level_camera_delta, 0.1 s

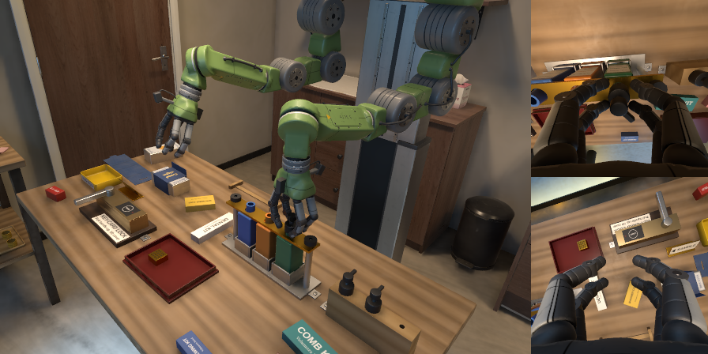R -257 435 977, -37 88 -28, -52 6 85, 37, tips 18 -26 146, 18 26 146, -18 26 146, -18 -26 146. L 75 517 739, 0 100 0, 63 0 -78, 28, tips 18 22 147, 18 -22 147, -18 -22 147, -18 22 146. Base. Camera 1496, 1 47 88, 100 -3 0

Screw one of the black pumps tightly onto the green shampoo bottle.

R500500500500500500501t500500500i500501500m500500500r500500500 L500499501500442500499i500499500m500499500r500501500 B500500500
